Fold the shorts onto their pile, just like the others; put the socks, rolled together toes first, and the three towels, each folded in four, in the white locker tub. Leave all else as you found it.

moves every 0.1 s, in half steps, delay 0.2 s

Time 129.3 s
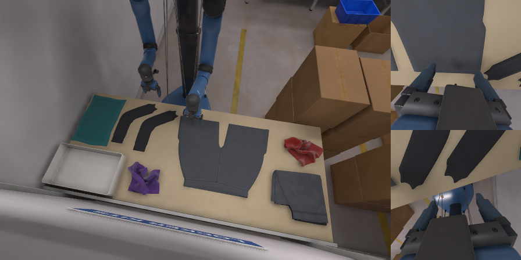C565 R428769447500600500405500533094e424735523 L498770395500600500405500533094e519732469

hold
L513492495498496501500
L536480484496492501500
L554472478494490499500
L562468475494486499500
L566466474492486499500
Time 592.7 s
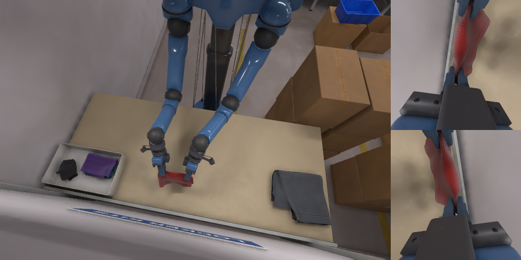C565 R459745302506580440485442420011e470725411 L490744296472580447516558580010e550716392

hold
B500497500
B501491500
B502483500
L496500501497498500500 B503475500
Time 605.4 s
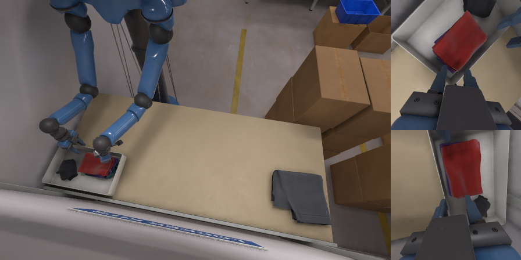C565 R337755341514598484481486403045e343728423 L372757328463593499459484590042e430718398

L503506488513470510500
L503508488514468512496
L503508488514468512500
L502506486513470510500
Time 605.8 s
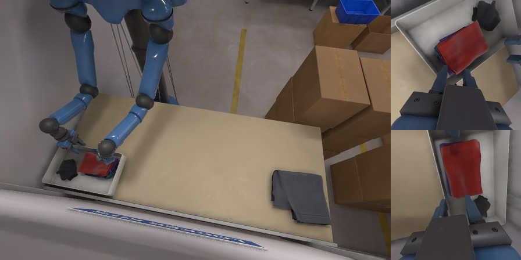C565 R337755341514598484481486403045e343728423 L373759325456590500441472576039e432718397

L502508486513470510500
L502510486513470510500
L502510486513470510500
L500510484513470510497
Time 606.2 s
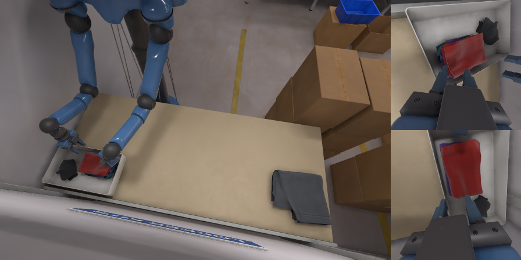C565 R337755341514598484481486403045e343728423 L373761322449586498428459556038e434718396

L499512486513470510500
L499512486511472511500
L500514484510472510500
L499514486512474509500
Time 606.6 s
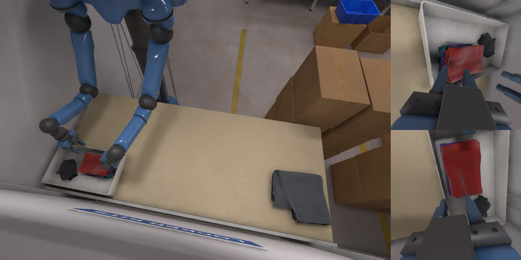C565 R337755341514598484481486403045e343728423 L373763318444582494421448533038e436719396

L500514487512474509500
L500514487512474509500
L497514487512476509500
L499514486509476508500
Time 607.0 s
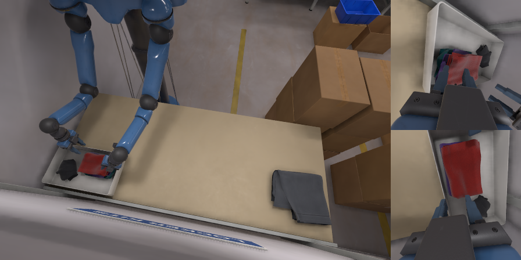C565 R337755341514598484481486403045e343728423 L373767315440579489420441511035e437719396

L499514486509476508500
L499514488509478508500
L499510488508480507500
L498512491509482505500
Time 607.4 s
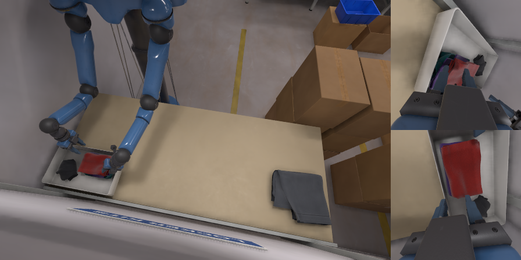C565 R337755341514598484481486403045e343728423 L373770312437576484424435491035e438719396

L498506494505488503500
hold
hold
L496506498
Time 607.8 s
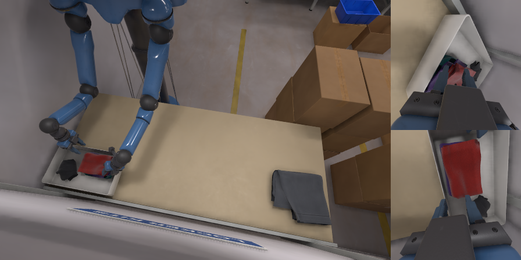C565 R337755341514598484481486403045e343728423 L372773310436574480429433478035e437719396

L492512496500500497500
L488514494
L485514494502500496500
L485516494502500496500
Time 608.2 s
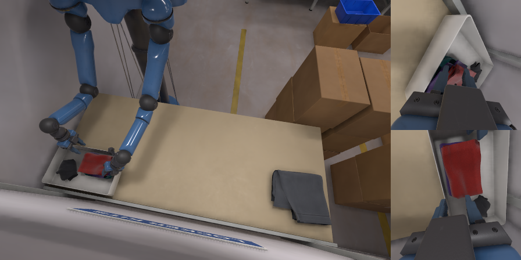C565 R337755341514598484481486403045e343728423 L372774309437575480429434477035e437718395

L486516495500500497500
L489514496500500497500
L491510495500500497500
L495506497500500497497
